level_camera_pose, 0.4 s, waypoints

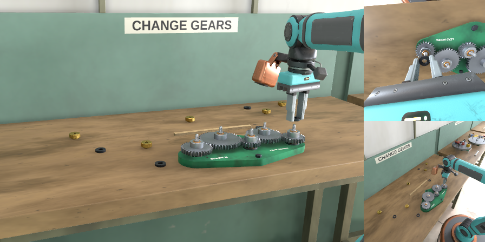R 315 313 1052, 0 100 1, -86 1 -51, 26. Base. Camera 408, 1 30 95, 100 -2 0
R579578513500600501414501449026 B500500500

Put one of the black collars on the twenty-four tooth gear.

R578580512500600500414500449016
